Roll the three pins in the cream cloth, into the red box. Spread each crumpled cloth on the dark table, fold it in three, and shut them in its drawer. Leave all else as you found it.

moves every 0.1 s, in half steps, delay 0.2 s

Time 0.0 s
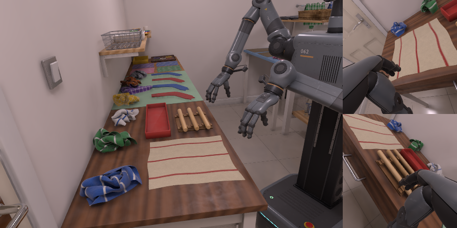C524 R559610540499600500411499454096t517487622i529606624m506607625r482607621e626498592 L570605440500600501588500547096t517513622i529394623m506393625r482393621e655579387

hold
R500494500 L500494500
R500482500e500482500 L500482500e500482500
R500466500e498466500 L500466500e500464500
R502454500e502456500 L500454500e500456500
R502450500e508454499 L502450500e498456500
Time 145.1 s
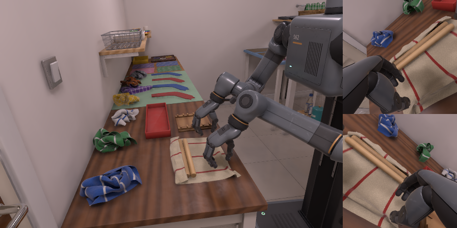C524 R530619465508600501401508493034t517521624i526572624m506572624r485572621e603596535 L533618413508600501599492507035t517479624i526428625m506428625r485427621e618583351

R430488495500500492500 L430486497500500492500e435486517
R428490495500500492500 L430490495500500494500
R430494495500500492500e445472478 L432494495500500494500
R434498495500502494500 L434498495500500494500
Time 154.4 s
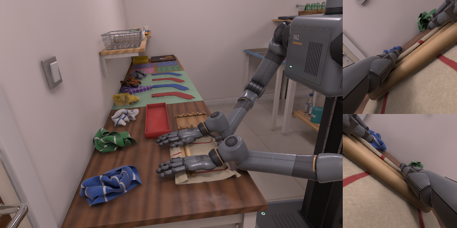C524 R498641460456590496411455493028t558603574i533643596m506653601r478644597e602597529 L501641414456590497589544507028t558397574i533357597m506347601r478356597e617594366

hold
hold
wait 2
R500502500 L500502500
hold
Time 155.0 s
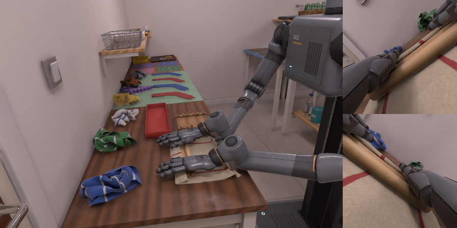C524 R498641460456590496411456493029t559603574i533643596m506653601r478644597e602597529 L501641414456590497589544507028t558397574i533357597m506347601r478356597e617594366

hold
R500504500
hold
hold
hold
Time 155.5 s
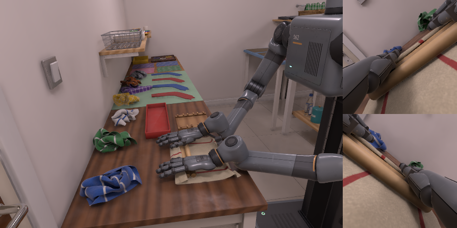C524 R498641460456589496411455493029t559603574i533643596m506653601r478644597e602597529 L501641414456590497589544507028t558397574i533357597m506347601r478356597e617594366

hold
R504502502 L506500500
R510502502 L510502500
R514504503t500499501 L512502501
R514502501 L514500503
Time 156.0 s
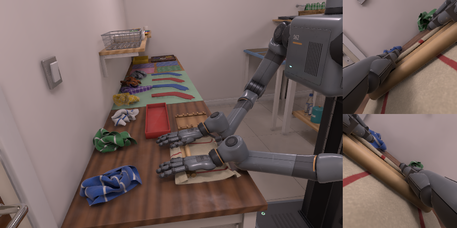C524 R498641460456590496411455493029t559603574i533643596m506653601r478644597e602598529 L501641414456590497589544507028t558397574i533357597m506347601r478356597e617594366

R512502501t499500501 L514502501
R512504501 L512504501
R514504503 L512502501
R514504503 L512502501
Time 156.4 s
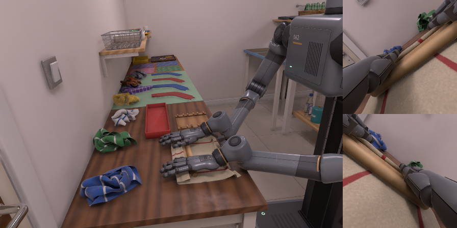C524 R501641460456590496411455494029t558603575i533643596m506653601r478644597e604598530 L504641415456590497589544507028t558397574i533357597m506347601r478356597e619594365

R512504503t501500499 L512502501
R512504503 L512502501
R514504503t500500499 L512502501
R514502501 L512502501t499500500
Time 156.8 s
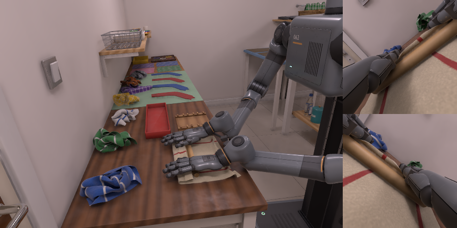C524 R504641460456589496411455493029t558603574i533643596m506653601r478644597e606598531 L507642415456590497589544507028t558397574i533357597m506347601r478356597e622594365

R512502501 L514502501
R512502501 L514502501
R512502501 L512502501
R512504501t501500501 L512502501t501500501
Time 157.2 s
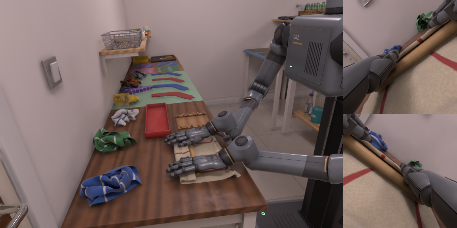C524 R506641461456590496411456494028t557604573i533643596m506653601r478644597e609599532 L509642415456590497589544507028t557397574i533357597m506347601r478356597e624595365

R512502501t502500501 L512502501
R514502501 L512502501t501500500
R512504501 L512502501
R512502503t499500500 L512502501
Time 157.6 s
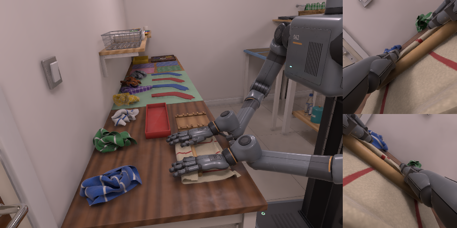C524 R509641461456589496411455494028t558603574i533643596m506653601r478644597e611599532 L512642415456590497589545507028t557397574i533357597m506347601r478356597e626595364

R508502502
Rt498501500
Rt499501500
Rt498501500
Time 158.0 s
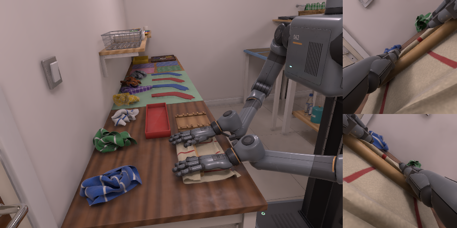C524 R512641461456590496411455493030t561602574i533643596m506653601r478644597e612599533 L515642415456590497589544507028t559397574i533357597m506347601r478356597e628595364

hold
Rt499500500
Rt499500500
hold
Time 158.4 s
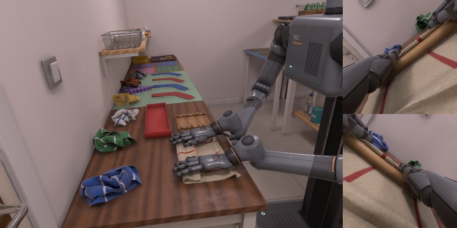C524 R512641461456590496411455493028t558603574i533643596m506653601r478644597e612599533 L515642415456590497589544507028t559397574i533357597m506347601r478356597e628595364

R500502500 L502502500
R504502500t500500501 L506502500
R510502500 L510502500
R512502501t500500501 L512502501
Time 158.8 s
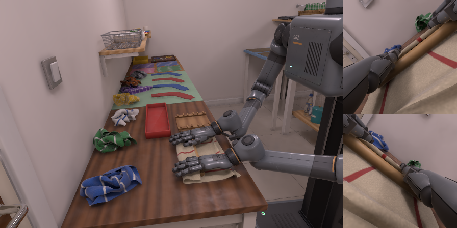C524 R512641461456590496411456493028t557603574i533643596m506653601r478644597e613599533 L515642415456590497589544507028t559397574i533357597m506347601r478356597e628595364

R512502503 L512502503t500500501
R512504503t501499500 L512502503
R512504503 L512502501t501501501
R512504501t500500499 L512502501t499500500
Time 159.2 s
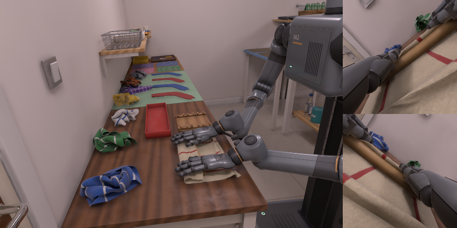C524 R514641461455589496411455493029t558603575i533643596m506653601r478644597e614600534 L517642415456590497589544507028t559397574i533357597m506347601r478356597e630595363

R514504501 L512502501t501500500
R514504501 L512504501t500500499
R512502501 L512502501
R512502501t502500500 L512502501
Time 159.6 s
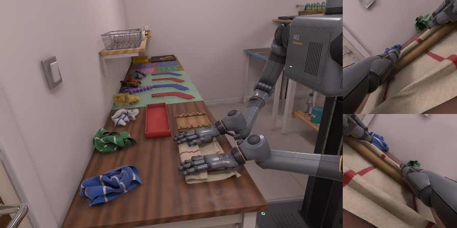C524 R517641461456590496411455494028t557603574i533643596m506653601r478644597e616600535 L520642416456590497589545507028t558397574i533357597m506347601r478356597e633594363

R512504501 L512502501t501500500
R512504501 L512502501
R512502503t500500501 L514502501
R512502503t501499501 L514502501
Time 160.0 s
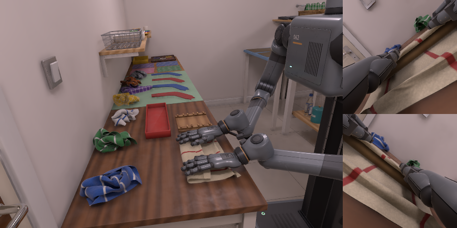C524 R520641461456590496411455493028t559603573i533643596m506653601r478644597e618600535 L523642416456590497589544507028t557397574i533357597m506347601r478356597e635594363

R512502501t501499501 L512502501
R512504501i500499501 L510502500
R512504501 L510502500t500500501
Rt500500499
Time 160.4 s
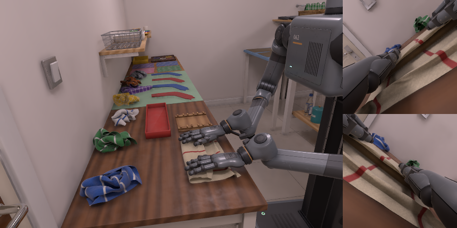C524 R523641462455589496411455493029t560603574i533643596m506653601r478644597e621600536 L526642416456590497589544507028t558397574i533357596m506347601r478356597e637594362

Rt499500500 L502500500i500501501
Rt499500500 Lt497499500
Rt499500500i500499502 L498502500i500501501
Lt499500500
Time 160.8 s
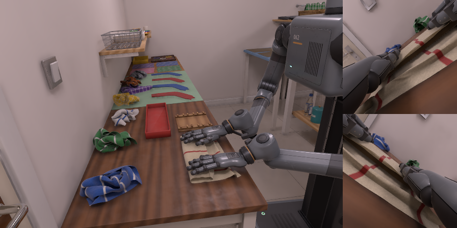C524 R524641462455589496411455493029t559603574i533643596m506653601r478644597e622600537 L528642416455589497589545507029t559397574i533357596m506347601r478356597e638594362

hold
Ri500499501 Lt501500500
hold
Li500502501
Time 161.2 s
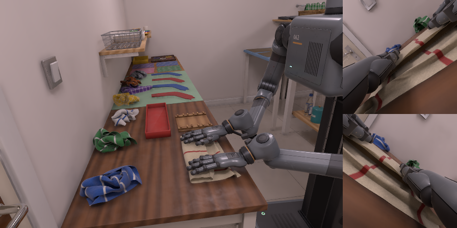C524 R524641462455589496411455493029t557603574i533644596m506653601r478644597e622600537 L528642416455589497589545507028t557397574i533357596m506347601r478356597e638594362

Ri500498502
Lt501500500
Ri500498502 Li500501502
Ri500498502 Li500502503
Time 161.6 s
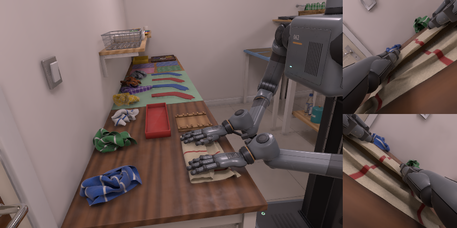C524 R524641462455589496411455493029t557603574i533643596m506653601r478644597e622600537 L528642416455589497589545507028t558397574i533357596m506347601r478356597e638594362

Lt499500500i500501502
hold
Rt499500500i500498502 Li500501502
Rt498501500
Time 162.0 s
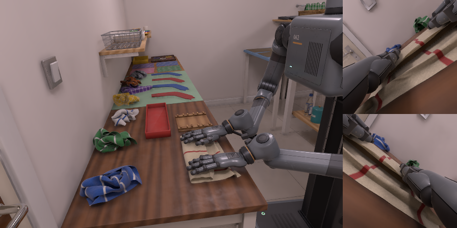C524 R524641462455589496411455493029t557603574i533643596m506653601r478644597e622600537 L528642416455589497589545507028t559397574i533357596m506347601r478356597e638594362

Rt497501500 Li500502502
Rt496501500 Lt500500499
Li500501501
Rt498501500i500498503 Li500502502
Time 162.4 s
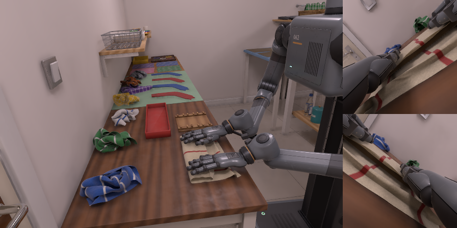C524 R524641462455589496411455493028t556603574i533643596m506653601r478644597e622600537 L528642416455589497589545507029t558397574i533357596m506347601r478356597e638594362

Rt500501500 Lt500500501
Rt501500500 Lt499499501
Rt499500500 Lt500500501
Ri500497503
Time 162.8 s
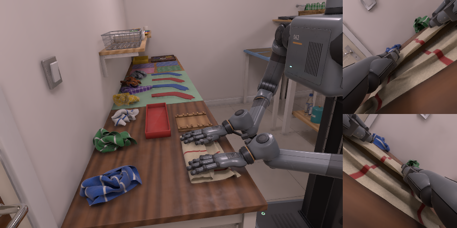C524 R524641462455589496411455493027t553605574i533643596m506653601r478644597e622600537 L527642416455589497589545507028t558397573i533357596m506347601r478356597e638594362

Rt500499500
Rt500500501
Rt501500500
Rt502500500 Lt500500499
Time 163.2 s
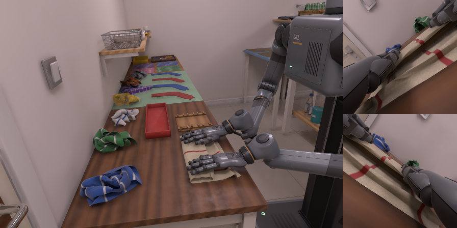C524 R524641462455589496411455493027t553604574i533643596m506653601r478644597e622600537 L527642416455589497589545507028t558397574i533357596m506347601r478356597e638594362

Rt504499500
hold
Rt503499500
Li500501502
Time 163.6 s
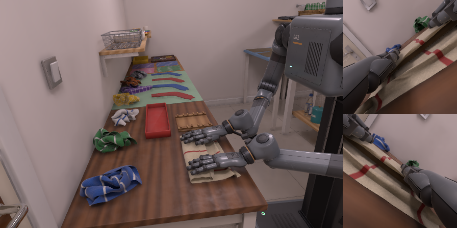C524 R524641462455589496411455493028t556604574i533643596m506653601r478644597e622600537 L528642416455589497589545507028t557397574i533357596m506347601r478356597e638594362

hold
Lt500500501
hold
Li500502501
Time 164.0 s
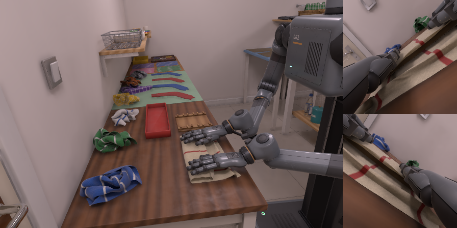C524 R524641462455589496411455493028t558603574i533643596m506653601r478644597e622600537 L528642416455589497589545507029t558397573i533357596m506347601r478356597e638594362

hold
Li500501500
hold
Li500501501
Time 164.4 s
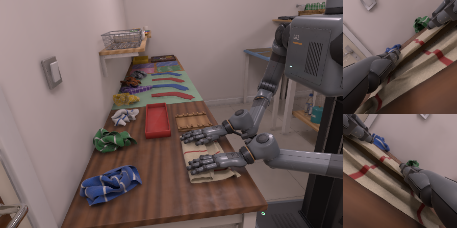C524 R524641462455589496411455493028t558603574i533643596m506653601r478644597e622600537 L528642416455589497589545507028t558397574i533357597m506347601r478356597e638594362

Lt500499499
hold
hold
R504504502 L504502500t501500500
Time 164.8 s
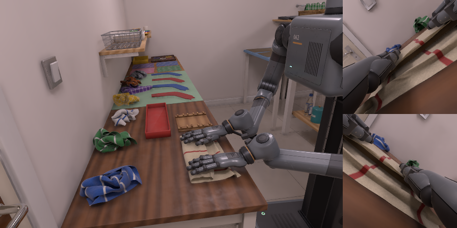C524 R524641462455589496411455493028t558603574i533643596m506653601r478644597e622600537 L528642416455589497589545507028t558397574i533358596m506347601r478356597e638594362

R508502502 L508500500t500500501i500501502
R510502500 L510500500t500501501i500502503
R510502500 L510502500t498500501i500501502
R510504500 L510502500t499500500
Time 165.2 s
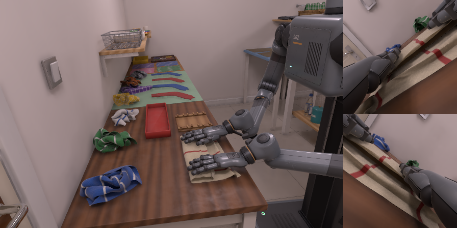C524 R525641462455589496411455493028t558603574i533643597m506653601r478644597e623600537 L528642416456590497589545507028t559397573i533357596m506347601r478356597e639594362

R510504500 L510502500
R506502500m500499501 L506502500i500502502
R502502500m500499502
hold
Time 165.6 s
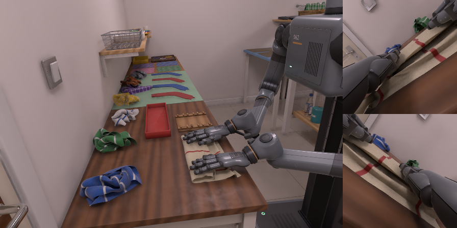C524 R527641462455589496411455493028t558603574i533642598m506654600r478644597e624600537 L530642417455589497589545507029t558397574i533357596m506347601r478356597e641593362

Ri499500500m500498502
Rt499500500m500499501
Ri500501499m500498502 L500502500
R500496500500500496500 L500496500500500496500
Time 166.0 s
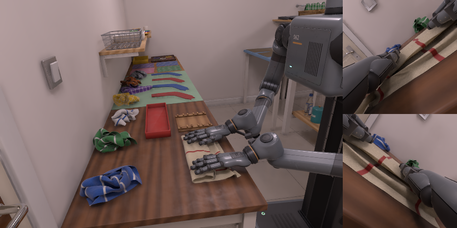C524 R528641462455589496411455493028t558603574i533641598m506654601r478644597e624600538 L531642417455589497589545507028t558397574i533357596m506347601r478356597e641593362

R500486500500500494500i500501499 L502484500500500494500
R502476500502500492500i500501499m500498502 L504476500500500492500
R504470500502500490500 L506472500501500488500i500500499
R510468500501500488500m500501499 L510470500501500486500i500499499
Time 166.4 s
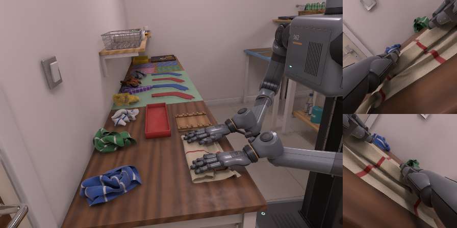C524 R528641462457590496410457493028t557603574i533642597m506653601r478644597e625600538 L531641417457590497590543507028t558397574i533358597m506347601r478356597e641593361

R514472503501502486500 L516472503501500486500
R518474503503502484500 L522474503501500484500i500499499
R526476501503500482500 L528476503501500482500
R532476501501500480500e500498502 L532476501501500480500e495490484
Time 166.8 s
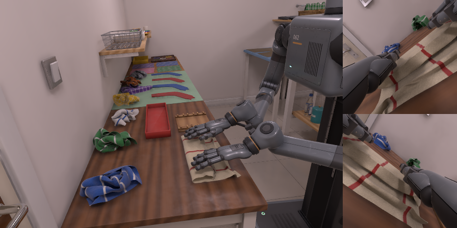C524 R530634462465594497406465493028t557603574i533643597m506653602r478644597e624600538 L534635417466594498594534507028t558397574i533358597m506347601r478356597e640592359

R536478504501500478500 L536478502501500478500
R536480504503500478500 L536480502501500478500
R536482504503500478500 L536482504501500478500
R534484502501500478500 L536484504501500478500
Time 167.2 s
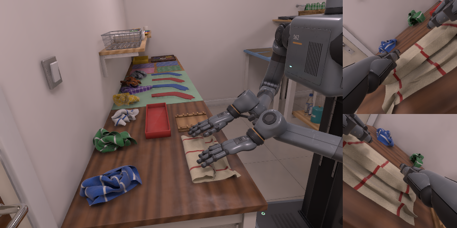C524 R538629463479598498402479493028t557603574i533643597m506653602r478644597e625600538 L541630417480598499598520507028t558397574i533357596m506347601r478356597e640590356

R530486501501500478500 L532486503501500478500
R526488501503500478500 L526490501501500478500
R522490503503500480500 L522490501501502478500
R520492503501500480500 L520492501501500480500
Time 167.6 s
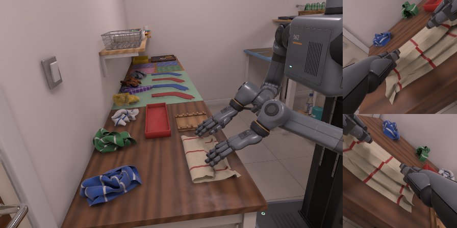C524 R545626463494600499400494492028t557603574i533643597m506653602r478644597e625600536 L548626418494600500600506507028t558397574i533357596m506347601r478356597e639589356

R518494501501502482500 L518494501501500484500
R514496501501500488500 L514496501501500488500
R506498500500500494500
hold
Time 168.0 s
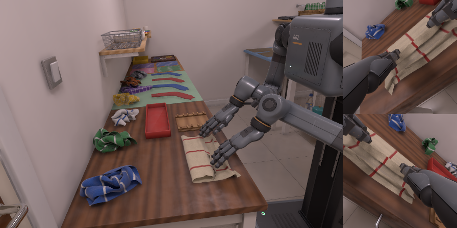C524 R550624464509600500401509492028t557603574i533643597m506653602r478644597e625601532 L554625418509600501599491507028t558397574i533357596m506347601r478356597e637590356

hold
hold
R502500500 L502502502
R504504500 L504504502
R506506500500500502500 L506506500
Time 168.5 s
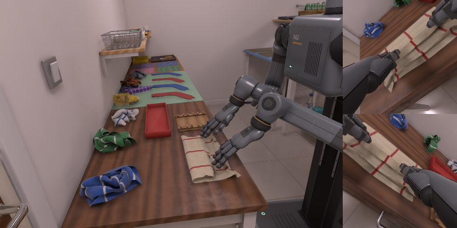C524 R552624464513599501401513493028t557603574i533643597m506653602r478644597e624602532 L555624418513599501599487507028t558397574i533357596m506347601r478356597e637590357

R508506500 L508506500
R508508500 L508508500
R508510500 L506510500
R506510500 L504510500e502496494
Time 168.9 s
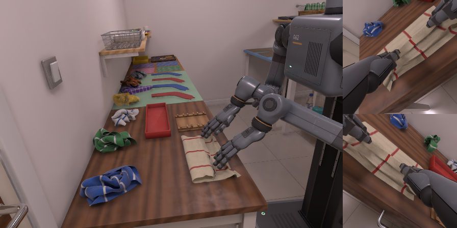C524 R552625464512599501401512493028t557603574i533643597m506653602r478644597e626601532 L556625418513599501599487507028t558397574i533357596m506347601r478356597e638590357

R504510500 L504510502500500502500
R502510500 L502510500
R500510500e498498508 L502510500
R500512500 L500510500
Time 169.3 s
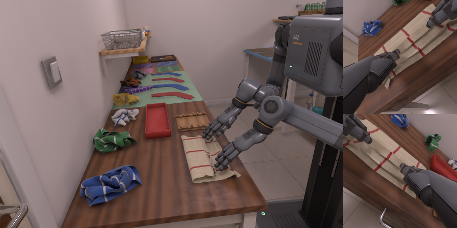C524 R554627464512599501401512493028t557603574i533643597m506653602r478644597e627601533 L557627419513599501599487507028t558397574i533357596m506347601r478356597e639589356

R498512500 L498512500
R498510500 L500510500
R500508500 L500508500
R500504500 L500506500
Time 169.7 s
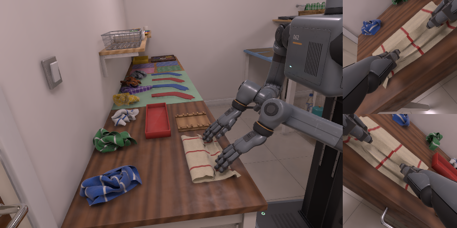C524 R554629464512599501401512493028t557603574i533643597m506653602r478644597e627601534 L557630419512599501599488507028t558397574i533357596m506347601r478356597e640589356

R500502500
hold
hold
hold
